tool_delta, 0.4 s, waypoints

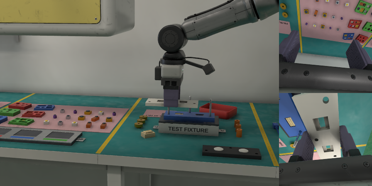R 91 255 1034, 0 100 0, -18 0 -98, 52. L -195 74 1160, 0 100 0, -98 0 18, 94. Base. Camera 369, 0 22 97, 100 0 0

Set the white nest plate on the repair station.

R462571551500500500490 L500500500 B500500500
